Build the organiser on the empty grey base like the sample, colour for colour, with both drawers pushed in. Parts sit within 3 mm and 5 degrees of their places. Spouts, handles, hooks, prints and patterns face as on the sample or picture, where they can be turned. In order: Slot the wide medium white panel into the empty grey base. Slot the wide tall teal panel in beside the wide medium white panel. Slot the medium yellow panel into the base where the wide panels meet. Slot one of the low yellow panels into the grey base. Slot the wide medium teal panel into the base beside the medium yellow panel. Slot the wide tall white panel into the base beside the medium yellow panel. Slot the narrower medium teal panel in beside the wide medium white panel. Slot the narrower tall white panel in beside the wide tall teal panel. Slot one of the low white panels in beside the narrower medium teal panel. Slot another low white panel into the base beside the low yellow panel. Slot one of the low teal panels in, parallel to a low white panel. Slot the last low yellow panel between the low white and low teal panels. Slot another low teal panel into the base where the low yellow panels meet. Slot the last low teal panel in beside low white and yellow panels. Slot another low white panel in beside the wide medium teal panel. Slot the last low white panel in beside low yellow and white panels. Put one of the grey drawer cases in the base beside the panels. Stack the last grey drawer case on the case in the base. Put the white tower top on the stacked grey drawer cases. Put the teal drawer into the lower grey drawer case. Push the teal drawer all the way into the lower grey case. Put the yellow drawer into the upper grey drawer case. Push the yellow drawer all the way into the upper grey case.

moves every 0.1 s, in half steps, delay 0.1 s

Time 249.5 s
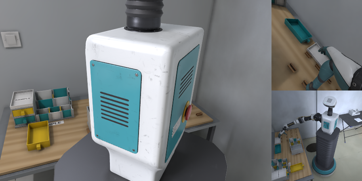C526 R524650548499600503432497573096t515478617i521616618m504617619r488617615l472613596e551571453

B488464527
B489466526
B490467524
B490469523
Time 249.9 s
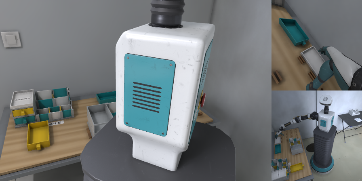C526 R519650560499600503426497568096t515478617i521616618m504617619r488617615l472613596e554571468

B490472521
B491475519
B493478516
B494480515
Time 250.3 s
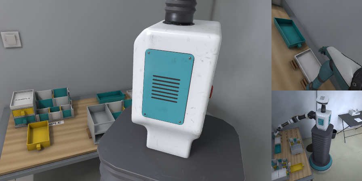C526 R515650569499600503423497563096t515478617i521616618m504617619r488617615l472613596e555571480

B495483513
B495487510
B496490507
B498494505
